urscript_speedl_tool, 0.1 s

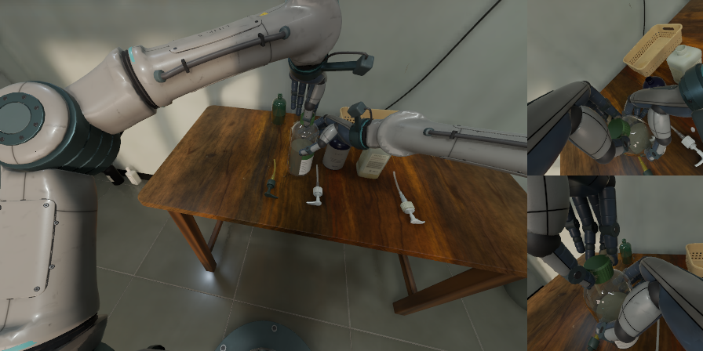R 106 326 426, -76 64 9, 11 -1 99, 64, tips 14 8 123, 20 88 123, 4 86 123, -13 83 120, -28 83 106. L 108 251 426, -1 100 -1, -33 -1 -94, 25, tips 15 -23 122, 21 -63 123, 4 -64 123, -13 -57 120, -27 -58 108. Camera 493, 0 73 68, 100 0 0

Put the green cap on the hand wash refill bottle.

speedl(in_tool([0.000, 0.000, 0.000, 0.00, 0.00, 0.00]), a=5) # right
rq_move(120) # right
set_thumb([0.000, 0.000, 0.000]) # right
set_index([0.000, 0.000, 0.000]) # right
set_middle([0.000, 0.000, 0.000]) # right
set_ring([0.000, 0.000, 0.000]) # right
set_little([0.000, 0.000, 0.000]) # right
speedl(in_tool([0.005, 0.006, 0.006, 0.06, -0.03, 1.58]), a=5) # left
rq_move(227) # left
set_thumb([0.000, 0.000, 0.000]) # left
set_index([0.000, 0.000, 0.000]) # left
set_middle([0.000, 0.000, 0.000]) # left
set_ring([0.000, 0.000, 0.000]) # left
set_little([0.000, 0.000, 0.000]) # left
